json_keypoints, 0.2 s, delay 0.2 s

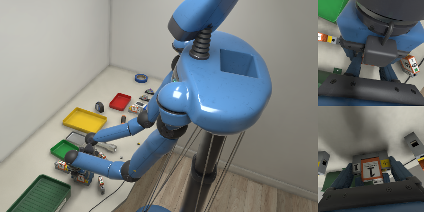R 508 46 838, 7 57 -82, -99 12 0, 89. L 508 46 870, -3 -33 -94, -99 12 -1, 45. Base. Camera 84 1005 2158, 5 -80 -60, -98 -16 12
{"right": {"points": [499.8, -21.9, 937.0, 562.4, 39.5, 838.6, 454.2, 52.5, 838.3]}, "left": {"points": [512.2, 85.8, 982.9, 475.9, 50.0, 869.6, 540.4, 42.2, 870.0]}, "base": [0.0, 0.0, 0.000]}

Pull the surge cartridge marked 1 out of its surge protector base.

{"right": {"points": [497.0, -22.8, 928.4, 554.5, 38.0, 829.2, 456.1, 50.0, 829.0]}, "left": {"points": [515.0, 85.9, 994.9, 483.4, 49.0, 881.8, 537.9, 42.4, 882.0]}}
